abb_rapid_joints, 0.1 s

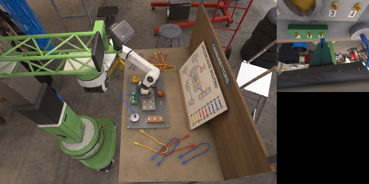R joints -87 78 118 113 -91 -93 136, 513 137 102, -53 -14 -84, 26 -96 0, 4. Torso joints 484. Base. Camera 592 -493 1125, -5 55 -84, 100 0 -7
MoveAbsJ [-87.4,78.4,118.0,113.0,-91.1,-93.2,135.8], vmax, fine, tool0;
g_MoveTo 4.5;
Set_torso [483.8];
Set_base [0.0,0.0,0.0];

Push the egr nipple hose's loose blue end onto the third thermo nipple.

g_MoveTo 0.0;
Set_base [0.0,-0.1,0.0];
